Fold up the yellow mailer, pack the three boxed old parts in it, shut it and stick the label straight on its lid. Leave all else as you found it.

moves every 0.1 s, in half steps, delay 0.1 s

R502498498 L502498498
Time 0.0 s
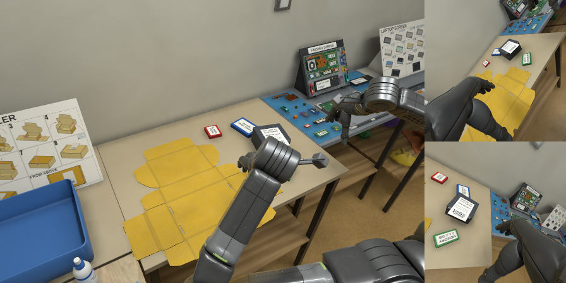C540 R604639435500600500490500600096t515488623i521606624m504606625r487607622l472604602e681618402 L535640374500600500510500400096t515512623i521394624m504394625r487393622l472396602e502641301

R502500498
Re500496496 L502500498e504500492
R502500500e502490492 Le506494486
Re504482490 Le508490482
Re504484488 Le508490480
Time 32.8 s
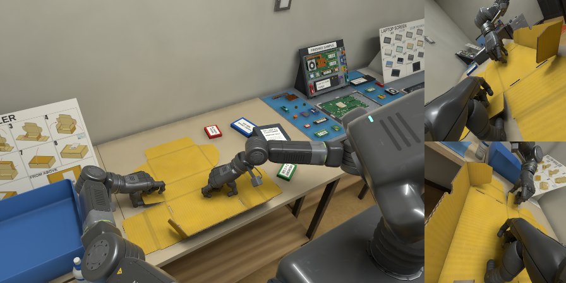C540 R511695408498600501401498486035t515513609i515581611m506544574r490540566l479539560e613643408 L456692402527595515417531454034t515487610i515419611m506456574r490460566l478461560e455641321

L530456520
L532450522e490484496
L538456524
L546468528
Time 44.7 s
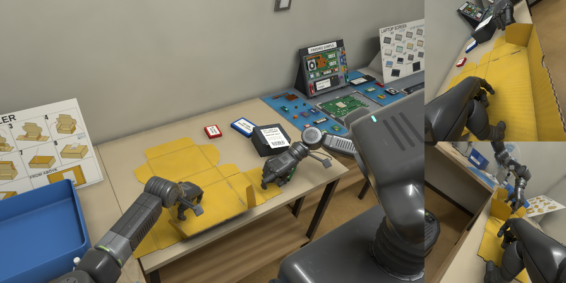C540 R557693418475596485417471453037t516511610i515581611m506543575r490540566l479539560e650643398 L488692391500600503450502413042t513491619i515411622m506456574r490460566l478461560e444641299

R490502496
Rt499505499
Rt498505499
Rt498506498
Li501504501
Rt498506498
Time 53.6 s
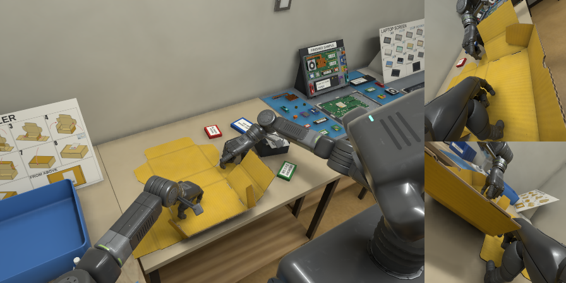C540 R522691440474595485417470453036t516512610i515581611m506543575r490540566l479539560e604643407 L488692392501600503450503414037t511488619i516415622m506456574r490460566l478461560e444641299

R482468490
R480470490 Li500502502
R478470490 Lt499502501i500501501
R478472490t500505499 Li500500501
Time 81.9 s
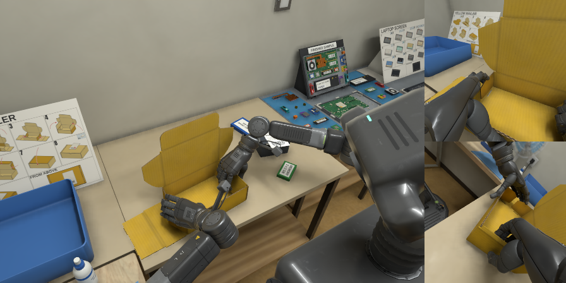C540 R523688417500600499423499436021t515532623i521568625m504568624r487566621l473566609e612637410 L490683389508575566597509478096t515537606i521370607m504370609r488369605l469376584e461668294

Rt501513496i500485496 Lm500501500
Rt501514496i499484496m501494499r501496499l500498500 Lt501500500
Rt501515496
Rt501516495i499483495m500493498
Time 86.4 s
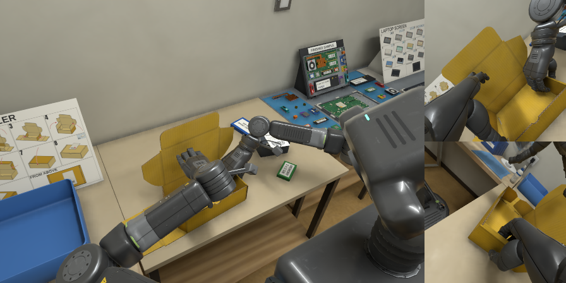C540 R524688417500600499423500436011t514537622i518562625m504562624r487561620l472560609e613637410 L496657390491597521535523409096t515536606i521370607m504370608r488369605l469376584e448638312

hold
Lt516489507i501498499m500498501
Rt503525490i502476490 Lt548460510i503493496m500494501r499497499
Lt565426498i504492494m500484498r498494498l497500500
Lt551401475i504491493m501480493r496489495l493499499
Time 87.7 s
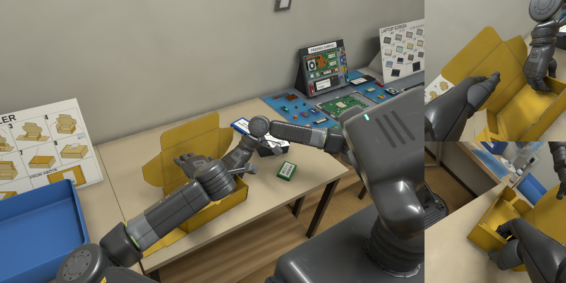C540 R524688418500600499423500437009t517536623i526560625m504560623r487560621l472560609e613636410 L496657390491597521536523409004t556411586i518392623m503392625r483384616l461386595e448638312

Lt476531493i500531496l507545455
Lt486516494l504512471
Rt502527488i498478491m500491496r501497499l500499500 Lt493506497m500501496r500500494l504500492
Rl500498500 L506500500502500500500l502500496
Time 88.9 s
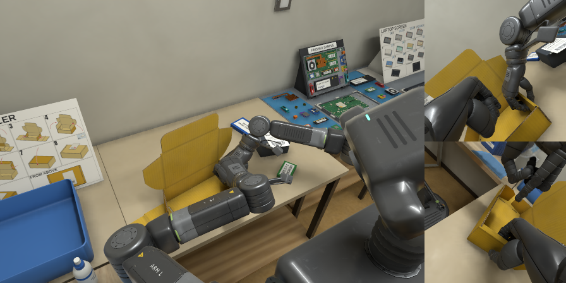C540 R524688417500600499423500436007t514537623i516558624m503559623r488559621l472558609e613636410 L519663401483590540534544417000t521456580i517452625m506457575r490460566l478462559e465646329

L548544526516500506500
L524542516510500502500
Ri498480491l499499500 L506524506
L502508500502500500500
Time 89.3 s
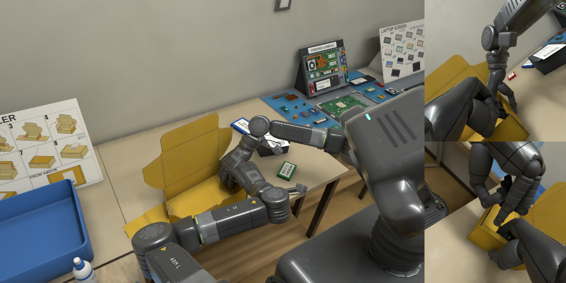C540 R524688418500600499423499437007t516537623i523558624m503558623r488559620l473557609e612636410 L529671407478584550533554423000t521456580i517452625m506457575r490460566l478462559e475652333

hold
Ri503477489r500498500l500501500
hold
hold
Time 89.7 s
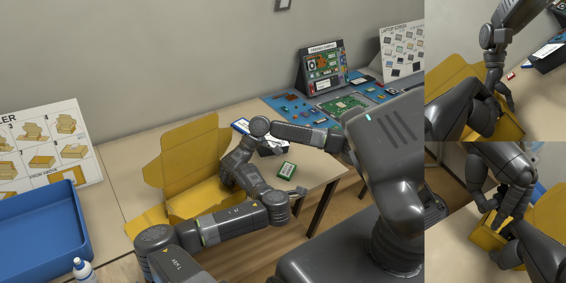C540 R524688417500600499423499436007t514537623i517558624m503558623r488559620l472557609e613636410 L530673408478584550533555423000t521456580i517452625m506457575r490460566l478462559e475652333

Ri499481491r500497499l501499500
L498496496
hold
Rt501527488i497483492
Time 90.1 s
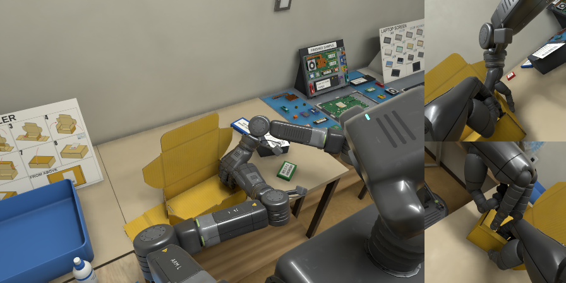C540 R524688418500600499423499437007t516537623i523557624m503558623r487558621l472557609e613636410 L529673408478584550533555423000t521456580i517452625m506457575r490460566l478462559e475652333

L498498498
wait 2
L500500498
L500506496
L498512496
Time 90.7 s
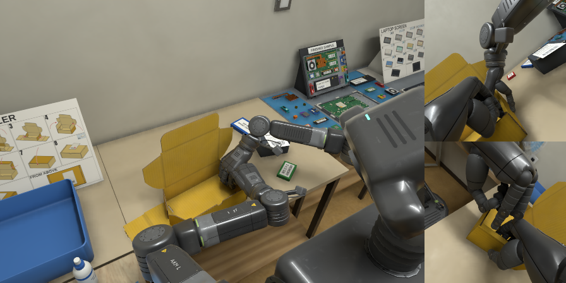C540 R524688418500600499423499437007t516537623i524557625m503558623r487558621l473557609e613636410 L529673408478584550533555423000t521456580i517452625m506457575r490460566l478462559e475652333

L498514496
L498514496i500501500
Rt500526489i496482492m501495498l501499499 L496518496
L496522498
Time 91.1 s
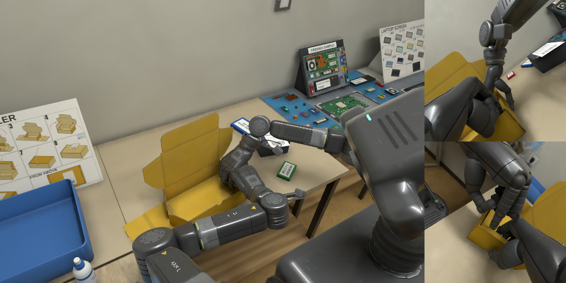C540 R524688418500600499423500437005t516538623i524557624m503558623r487558621l473557609e613636410 L529675407478583551533555423000t521456580i517451625m506457575r490460566l478462559e475654332

L498514498
Ri498481491 L498512498
L498512498
L498514498i500499500
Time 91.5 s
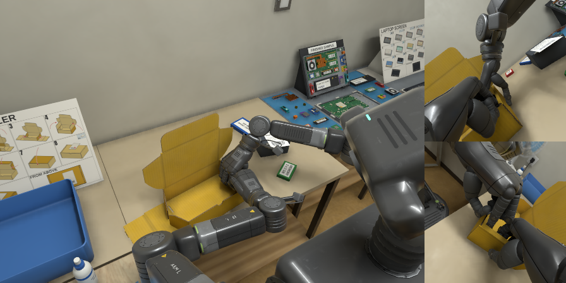C540 R524688418500600499423500437005t515538623i522557624m504558623r487558621l473557609e613636410 L528679407478584551533555423000t521456580i517454624m506457575r490460566l478462559e474655330

L498514496i500498501
L498512496
L498512496
L498508496
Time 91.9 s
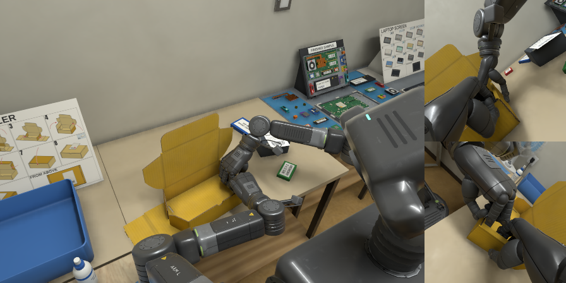C540 R524688418500600499423500437005t516538623i523557624m504558623r487558621l473557609e613636410 L528682407478584550533555423000t521456580i518453624m506457575r490460566l478462559e474657329

L498504498
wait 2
Li500499500
L500494498
L498478498
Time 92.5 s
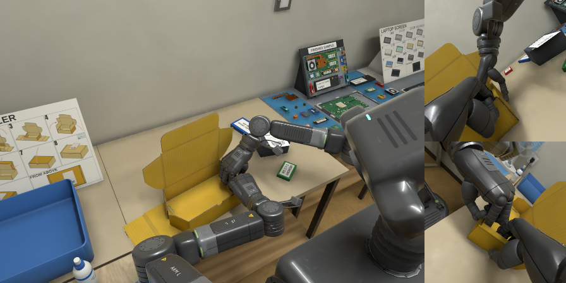C540 R524688418500600499423500437005t516538623i523557624m504558623r487558621l473557609e613636410 L528683407478584550533555423000t521456580i518453624m506456574r490460566l478462559e474657329

L498460498i499498501
L498448498i499498501
L500446498e496478514
L500446498e496476516
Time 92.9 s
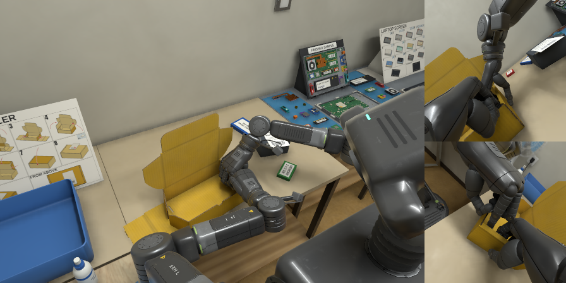C540 R524688418500600499423500437005t516538623i523557624m504558623r487558621l473557609e613636410 L528675407478584550533555423000t521456580i517453624m506457575r490460566l478462559e474654331

L500452498e496478514
L500472496
hold
Rt501524489i497480490r501497499
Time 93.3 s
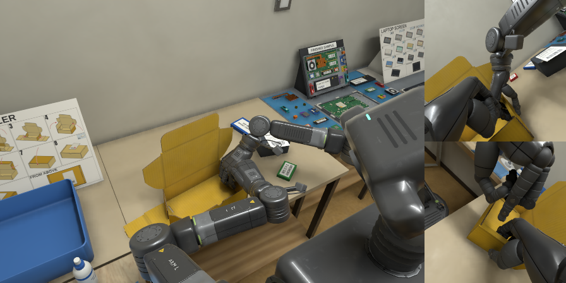C540 R524688418500600499423500437005t516538623i523557624m504558623r487558621l473557609e613636410 L528667406478584550533555423000t521456580i517453624m506457575r490460566l478462559e473651333

L498498498
hold
Ri503479490l500499500
hold
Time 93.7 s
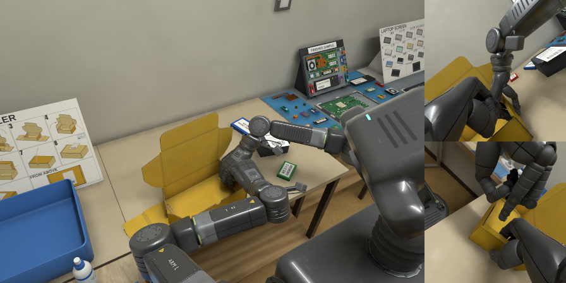C540 R524688417500600499423500436005t513538623i516557624m504558623r488557621l473557609e613636410 L528667406478584550533555423000t521456580i517453624m506457575r490460566l478462559e473651333

Rt503519493i503482492m500497499r500498500l499499500 L502506502
Rt502515494i501485493m500498499r500499500 L508518506500502500500
Rt502513495i500486494m500499500 L510524508
Rt502512496i500487494l499500500 L504520504
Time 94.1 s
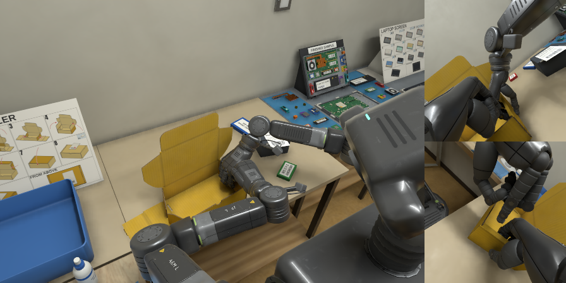C540 R524688418500600499423499437005t514538623i520557624m504558623r488557621l473556609e613636410 L528669407479584550533555423000t521456580i517453624m506457575r490460566l478462559e474652333

Rt501511496i499488495 L500514500
Rt501511497
Rt501510497i499489496m501500500
Ri500490496l501501500
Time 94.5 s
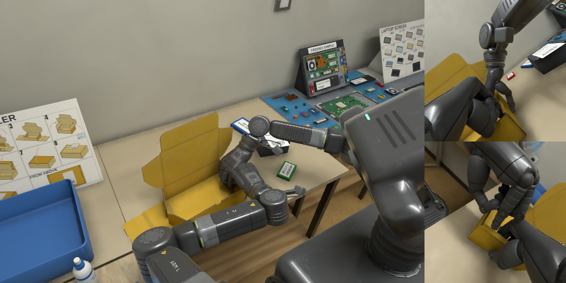C540 R524688418500600499423499437006t515537623i521557624m504558624r488557621l472557609e613636410 L529673408479584550532555423000t521456580i517453624m506457575r490460566l478462559e475653332

Rt501510497
Rt501511497i500489496m500498500l501500500 L500498498
L500504498
Rl499500500 L498508498
L498512496
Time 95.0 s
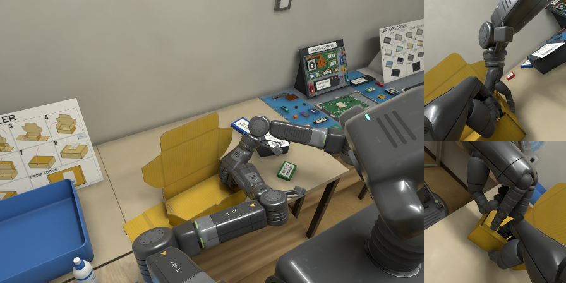C540 R524688418500600499423499437006t515537624i522557625m505558624r488558621l473557609e613636410 L529674408479584551532555423000t521456580i517453624m506457575r490460566l478462559e475654332

L496514496
L496518496i500499500
L494524498
L494528498496500500500i500499500
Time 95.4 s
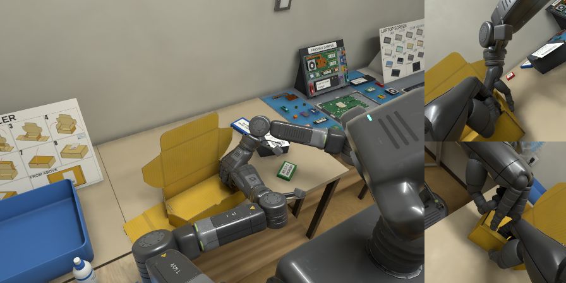C540 R524688418500600500423500437005t515537623i521557624m505558624r488557621l472557609e612636410 L529674408479583552532556424000t521456580i517452625m506457575r490460566l478462559e474655331

L494532498i500500501
L492536498
L492538500
L490540502i500502499
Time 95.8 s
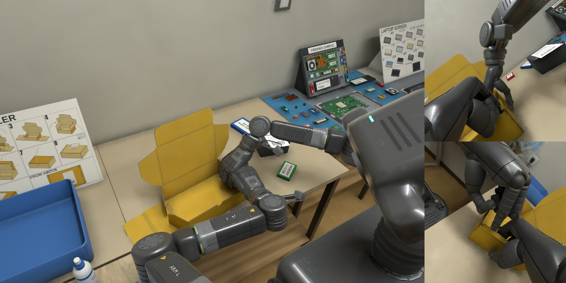C540 R524688417500600500422500437006t514537623i521557625m504558624r488557621l472557609e612637410 L529675407480582553532557424000t521456580i517447626m506457575r490460566l478462559e474656330

Rt503511497i499489496m500498499 Li500504499
L488540504i501505499
L488542506i501506498
Li501505499
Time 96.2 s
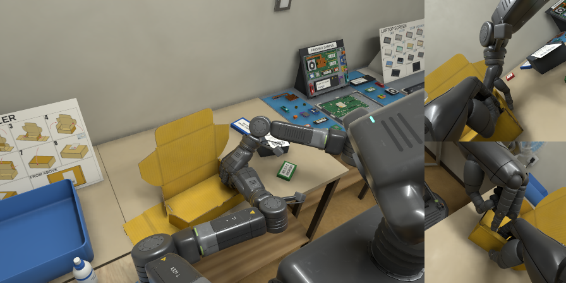C540 R524688417500600500422500437006t514537624i521557625m504558624r488557621l472557609e612637410 L529675406480582554531557424000t521456580i516447626m506457575r490460566l478462559e474656329

Rt504512496 Li501507498
hold
Li501508498
Li502510497
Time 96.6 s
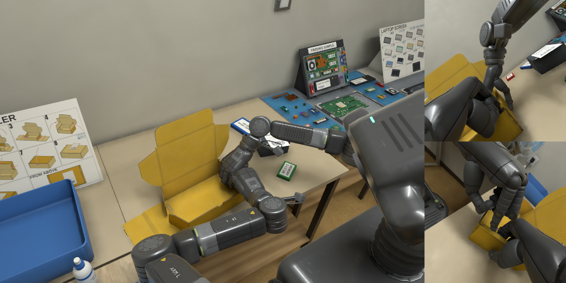C540 R524688417500600500422500437006t514537624i521557625m504558624r488557621l472557609e612637410 L529675406480582554531558424000t521456580i516447626m506457575r490460566l478462559e474656329

Li502511496
Li502512496
Rt505512496i499488495 Li502512496
Li502512496
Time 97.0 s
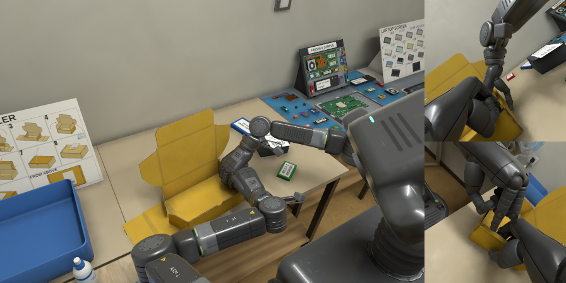C540 R524688417500600500423500437006t514537624i521557625m504558624r488557621l472557609e612637410 L529675407480582554532558425000t521456580i517448626m506457575r490460566l478462559e474656329

L486530500i502512496
L472506488i502513495
L454480478488496500500i502514495
L438450468482494492500i500502499e452468482
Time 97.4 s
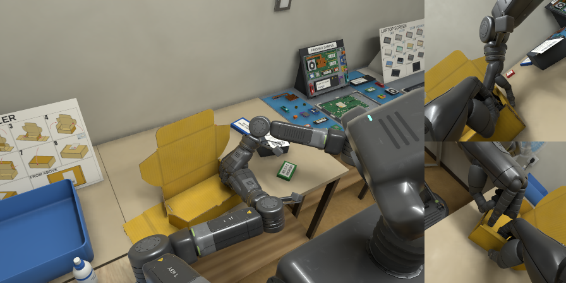C540 R524688418500600499423499437005t516537624i521557625m504558624r488557621l472557609e612637410 L526676405479584550532555422000t521456580i518459622m506457575r490460566l478462559e473656328

R502500498 L428444458472492488500i500497501e446460478
R510500502500502500500 L420452460468490486500i499496502e444460472
R518500508 L412462468466490486500i499496502e448462470
R532500518500504500500 L404472484464488484500i499496502e452464468
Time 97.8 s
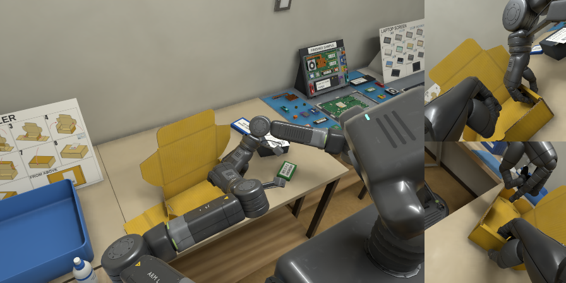C540 R526688419500600499422499437005t516537624i521557625m504558624r488557621l472557609e614637410 L508666397485594530542533415000t521456580i518455623m506457575r490460566l478462559e459647322

R540500524500506500500 L408484498466490486500i499497501e462468474
R546500528500508500500 L418496514470490486500e474474484
R544500526500506500500 L438506520476492490500
R544500526500506500500 L466504514
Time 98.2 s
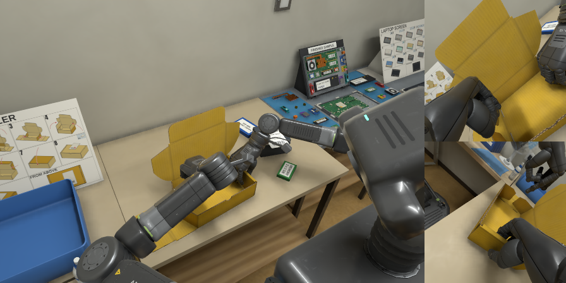C540 R533688423500600499420499440005t516537624i521557625m504558624r488558621l472558609e620636410 L493664397493599510549512414000t521456580i517453624m506457575r490460566l478462559e454643318

R546500526500506500500
R546500526500506500500 L502500498500500500500
R546500526500508500500
R544500526500508500500
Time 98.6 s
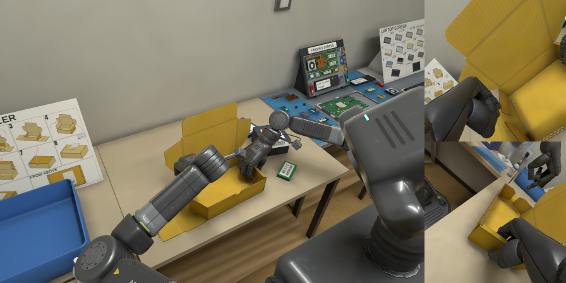C540 R542688429500600499417499444005t516537624i521557625m504558624r488558621l472558609e626636409 L490665398494600506550508414000t521456580i517452624m506457575r490460566l478462559e453642318

R538500524500506500500t502507498i499492498r500499500
R526500516t500502500i500498500m500499500r500499500 L500498498
R514500508t500499500i500501500m500501500r500501500l500501500
Rt500499500i500501499m500502500r500502500l500502500
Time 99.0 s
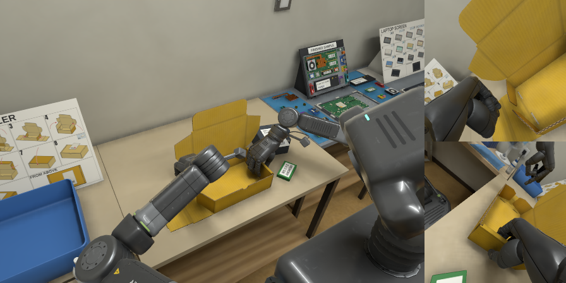C540 R549688433500600499416499447007t515536624i521558625m504558624r488558621l472558609e632635408 L490665398494600506550508414000t521456580i517452624m506457575r490460566l478462559e453642318

Rt500498500i500502500m500503500r500503500l500503500
Rt500497500i500502500m500503500r500503500l500503500
Rt500492500i500507500m500507500r500507500l500508500
Ri500508500m500506501r500507500l500509500
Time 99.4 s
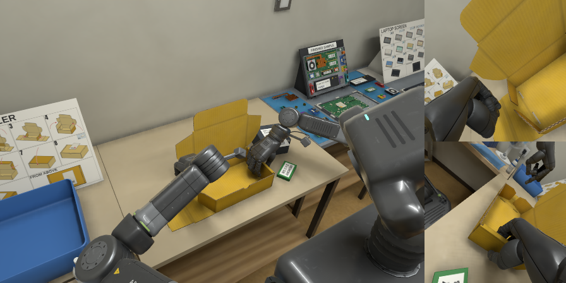C540 R549689434500600499415499447012t515534624i521560625m504561624r488561621l472561609e632635408 L490665398494600506550508414000t521456580i517452624m506457575r490460566l478462559e453642318

R500494496t500494500i500506500
R500490498
R500478498
R498454498e502476506
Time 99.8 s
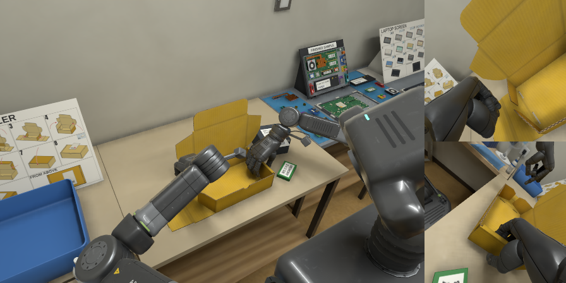C540 R549687434500600499415499447025t515527624i521567625m504567625r488567621l472569609e632635408 L490665398494600506550508414000t521456580i517452624m506457575r490460566l478462559e453642318

R500434498m500501500
R500422498
R492424492500502498500
R464430480
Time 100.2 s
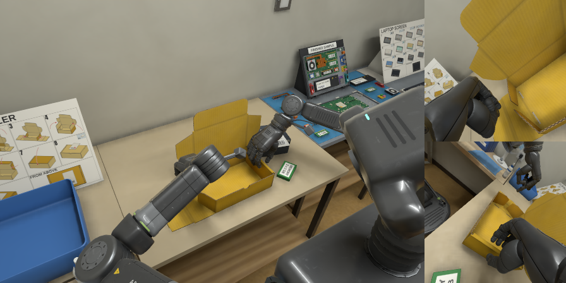C540 R549675434500600499415499447026t515527624i521567625m504567625r488567621l472569609e633630409 L490665398494600506550508414000t521456580i517452624m506457575r490460566l478462559e453641318

R438452468502502496500
R424496460504502496500e448494512
R432542462504502494500
R454576472502502496500 L500498498
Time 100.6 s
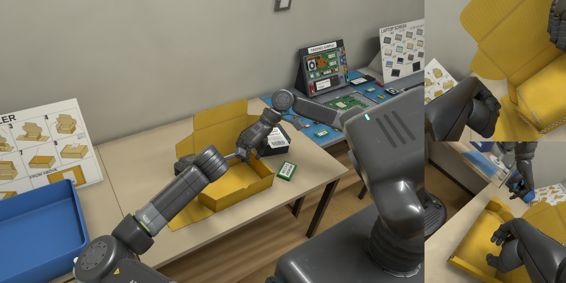C540 R535671427503600501415503448026t515527624i521567625m504568625r488567621l472569609e623627412 L490665398494600506550508414000t521456580i517452624m506457575r490460566l478462559e453642318

R478582484502504498500
R494552494502502498500
hold
R500500498
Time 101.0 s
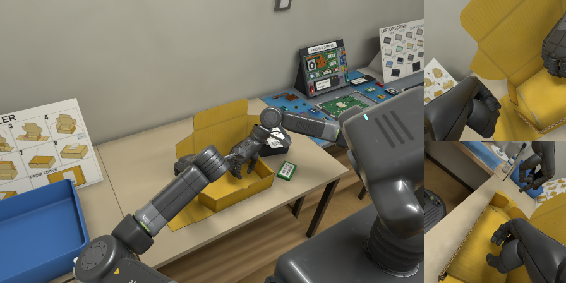C540 R532682425505600502414505449026t515527624i521567625m504568625r488567621l472569609e621632411 L490665398494600506550508414000t521456580i517452624m506457575r490460566l478462559e453642318

hold
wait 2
R502496498
R502494498 L502500498
R502494498
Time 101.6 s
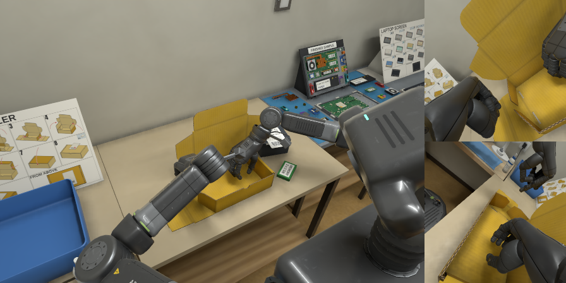C540 R533682425505600502414505449026t515527624i521567625m504568625r488567621l472569609e621632411 L490665398494600506550508414000t521456580i517452624m506457575r490460566l478462559e453642318

hold
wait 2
Lt499499504i499495502
Lt498503522i498479504
Lt496524541i497459503
